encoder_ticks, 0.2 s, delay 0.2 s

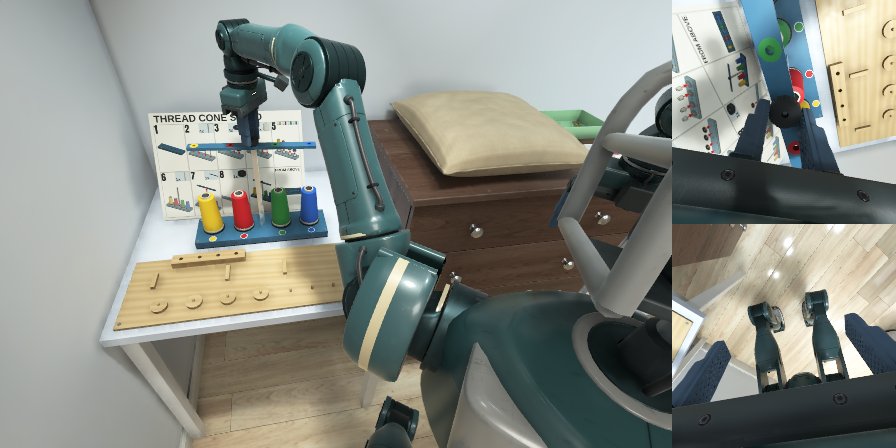R joints 123 19 -87 100 -57 97 -97, 352 -21 1063, 0 0 -100, 0 -100 0, 110. L joints 148 32 118 55 15 84 -147, 311 683 1050, 0 0 -100, -98 -18 0, 28. Torso joints 283. Base. Camera -216 168 1417, 66 35 -66, 50 -87 4
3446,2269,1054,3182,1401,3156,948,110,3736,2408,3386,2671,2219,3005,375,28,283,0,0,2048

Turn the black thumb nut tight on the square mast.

3447,2269,1054,3182,1401,3156,948,110,3700,2395,3337,2669,2289,3017,613,40,283,0,0,2048
